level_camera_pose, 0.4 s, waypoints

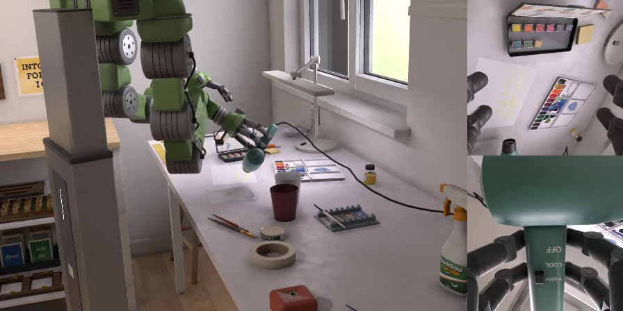R 73 496 1871, 82 56 -15, -18 50 84, 29, tips 18 -22 146, 18 23 146, -18 23 146, -18 -22 146. L -91 441 2214, 51 86 -2, 79 -45 42, 109, tips 19 63 147, 18 -62 147, -18 -63 146, -18 63 147. Base. Camera 649, -1 27 96, 100 5 0
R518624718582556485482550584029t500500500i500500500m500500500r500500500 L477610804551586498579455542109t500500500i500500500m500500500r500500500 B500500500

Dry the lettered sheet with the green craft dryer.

R518624722582556485481550584014t500531485i501453471m501453470r501545472
